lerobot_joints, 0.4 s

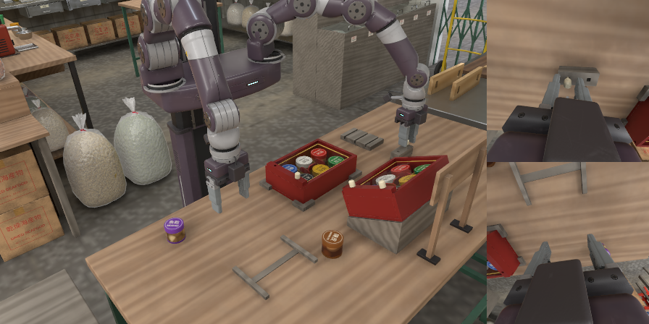R joints 5 41 22 85 0 33 -13, 497 -222 143, 0 0 -100, 14 -99 0, 74. L joints 35 60 24 60 0 36 -35, 461 472 54, 0 0 -100, 1 -100 0, 31. Torso joints 840. Base. Camera 1206 -576 731, -74 42 -52, 52 85 -7
{"right_j1.pos": 4.6, "right_j2.pos": 40.7, "right_j3.pos": 21.5, "right_j4.pos": 85.0, "right_j5.pos": 0.4, "right_j6.pos": 32.7, "right_j7.pos": -13.1, "right_grip.pos": 78, "left_j1.pos": 35.3, "left_j2.pos": 59.9, "left_j3.pos": 23.7, "left_j4.pos": 59.8, "left_j5.pos": 0.3, "left_j6.pos": 36.3, "left_j7.pos": -35.2, "left_grip.pos": 33, "t1.pos": 839.5, "forward.pos": 0.0, "left.pos": 0.0, "turn_left.pos": 0.0}

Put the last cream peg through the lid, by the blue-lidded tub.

{"right_j1.pos": 4.6, "right_j2.pos": 40.7, "right_j3.pos": 21.5, "right_j4.pos": 85.0, "right_j5.pos": 0.4, "right_j6.pos": 32.7, "right_j7.pos": -13.1, "right_grip.pos": 78, "left_j1.pos": 35.3, "left_j2.pos": 60.0, "left_j3.pos": 23.6, "left_j4.pos": 59.7, "left_j5.pos": 0.4, "left_j6.pos": 36.4, "left_j7.pos": -35.2, "left_grip.pos": 1, "t1.pos": 839.5, "forward.pos": 0.0, "left.pos": 0.1, "turn_left.pos": 0.0}
